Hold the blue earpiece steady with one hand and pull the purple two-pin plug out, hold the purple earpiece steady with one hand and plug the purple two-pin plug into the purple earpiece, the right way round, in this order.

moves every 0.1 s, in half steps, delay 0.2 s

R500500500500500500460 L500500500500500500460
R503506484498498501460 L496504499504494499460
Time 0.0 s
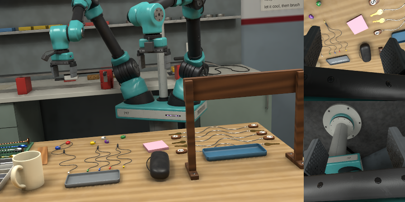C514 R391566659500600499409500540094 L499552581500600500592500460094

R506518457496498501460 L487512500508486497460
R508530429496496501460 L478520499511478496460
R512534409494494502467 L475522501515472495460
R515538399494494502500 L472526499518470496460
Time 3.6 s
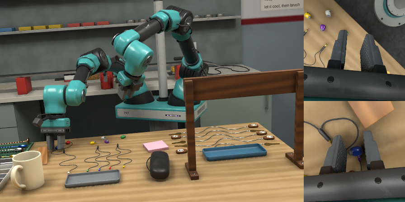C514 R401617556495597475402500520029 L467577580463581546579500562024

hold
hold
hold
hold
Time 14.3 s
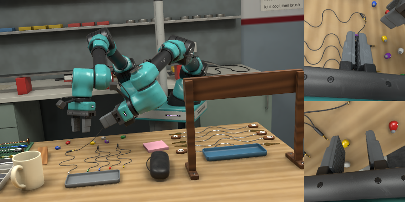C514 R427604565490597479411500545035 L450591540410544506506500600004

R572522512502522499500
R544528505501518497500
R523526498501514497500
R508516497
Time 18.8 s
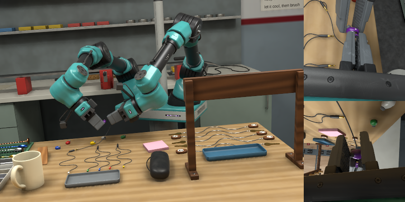C514 R443602568564577495485519597020 L452598571410544506506500600004

L496502501501500502500
L492504501503498503500
L492506501
L496504499
L496504501
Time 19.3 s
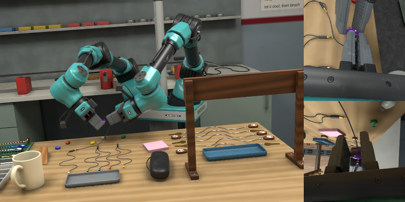C514 R443602568564577495485519597020 L451598571410542506505498600004

L496506501
L496506499
L496506499
hold
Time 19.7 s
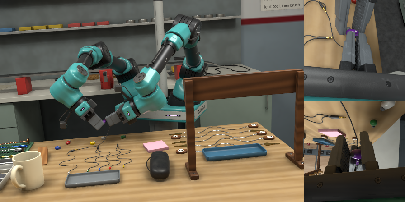C514 R443602568564577495485519597020 L450599571410542505505499600004

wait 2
R504496501 L496504501
R506492500 L494508500
R508490499499500498500 L492510501
R510490498
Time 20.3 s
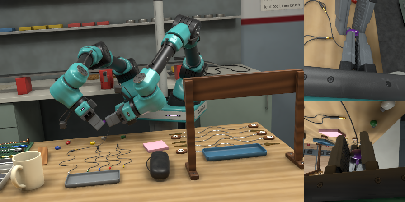C514 R443602568564577495485519597020 L450600571409542505505499600004

L490512502
hold
R509490501
hold
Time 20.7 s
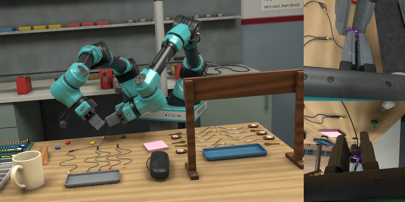C514 R443602568563577494485519597020 L450600571409541505505499600004

hold
R506492500 L492508503
R504496501 L494504502
R502498499 L496504501
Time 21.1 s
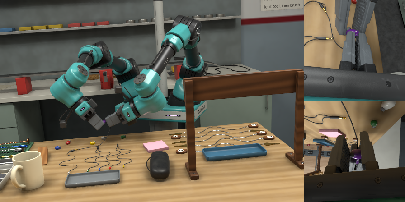C514 R443602568563577494485519597020 L450600571409541506506499600004

R500500500 L498502501
hold
L498500501500500500516
hold
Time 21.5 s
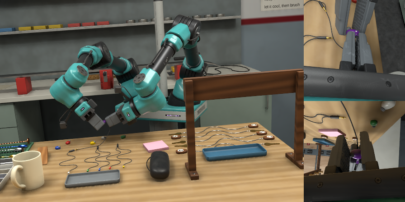C514 R443602568564577494485520597020 L450600571410542505505499600004

hold
hold
hold
hold
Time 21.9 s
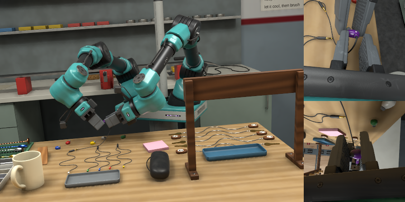C514 R443602568564576494485520597020 L449600571410542505505499600020

L518492496
R500502500501500502500 L537484491
R500506500502494510500 L559486481
R500510500500486519500 L571496472497502499500
R502512499498482524500 L573504467
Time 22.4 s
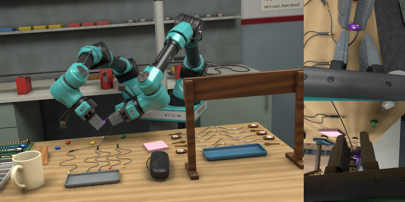C514 R443602568563577495484519597020 L455598570410542505505499600020

R502514499498480529500 L566510466
R504514499498478530500 L554508472499500498500
R504512499496478531500 L536504483
R501510497494480532500 L518500491
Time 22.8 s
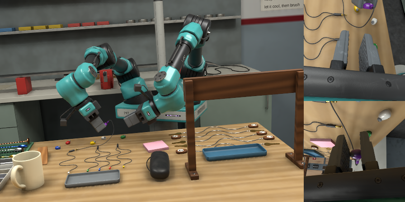C514 R444605568547588502467516593020 L470599563410543506506500600020

R501510497494480530500
R503510497492478531500
R502510495489478529500
R501510496489478529500
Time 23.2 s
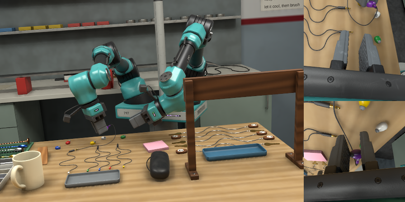C514 R444607568526597504450510586020 L474599561410543506506500600020

R501512496489478527500
R501514496487478528500
R500516494484480527500
R500518494484480525500
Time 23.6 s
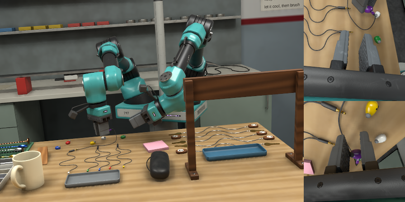C514 R444609567507600499436505577020 L474599561410543506506500600020

R498520494486482520500
R499522496490488514500
R501524497494494506500
R499520498
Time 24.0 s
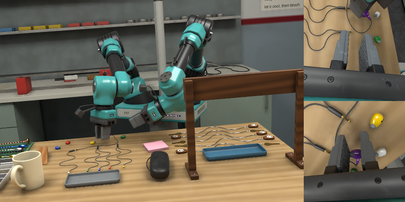C514 R444614565488598486425500566020 L474599561410543506506500600020

R497516499
hold
R500504500501500502510
hold
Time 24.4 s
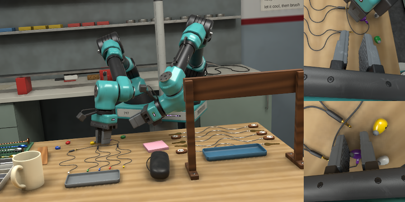C514 R444618565487598484423500564020 L474599561410543506506500600020

R500500500500500500500
hold
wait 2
R503484501
R506468504
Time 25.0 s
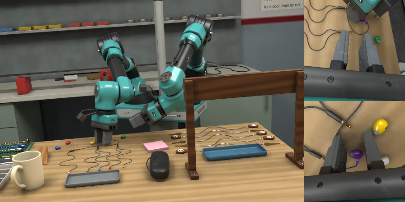C514 R444618565487598484423500564030 L474599561410543506506500600020

R511452513
R518444521
R521442524
R519450523
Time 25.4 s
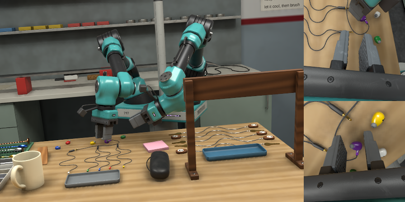C514 R445612566486598484423500564030 L474599561410543506506500600020

R515462518
R514472514
R506484506
hold
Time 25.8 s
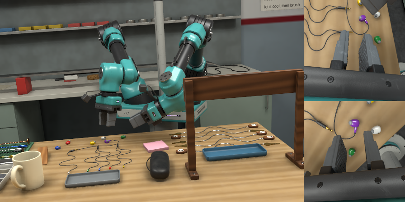C514 R449601571486598484423500564030 L474599561410543506506500600020

hold
hold
hold
hold
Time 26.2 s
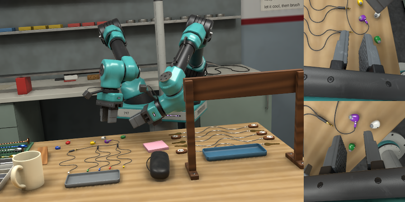C514 R450599572487598484423500564030 L474599561410543506506500600020

hold
hold
hold
hold
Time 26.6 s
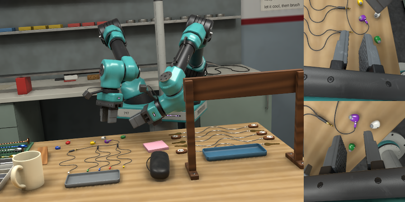C514 R450599572487598484423500564030 L474599561410543506506500600020

hold
hold
hold
hold
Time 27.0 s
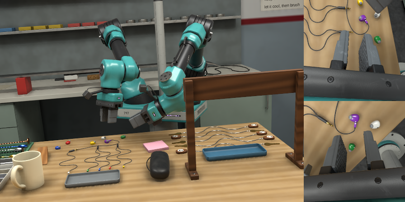C514 R450599572487598484423500564030 L474599561410543506506500600020

done
